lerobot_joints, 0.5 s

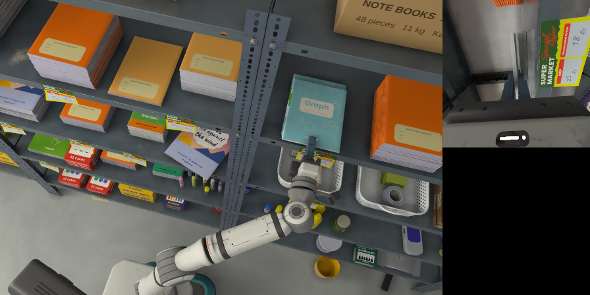R joints 59 11 60 79 60 22, 520 -386 1418, 100 0 1, 1 0 -100, 6. Torso joints 306. Camera -23 -230 2345, 44 8 -89, 25 -97 4
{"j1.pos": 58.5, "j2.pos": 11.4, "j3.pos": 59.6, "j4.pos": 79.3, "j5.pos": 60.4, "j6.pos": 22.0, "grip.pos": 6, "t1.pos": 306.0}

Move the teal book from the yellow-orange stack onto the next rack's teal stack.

{"j1.pos": 58.4, "j2.pos": 11.2, "j3.pos": 60.8, "j4.pos": 79.6, "j5.pos": 60.2, "j6.pos": 20.8, "grip.pos": 19, "t1.pos": 306.0}
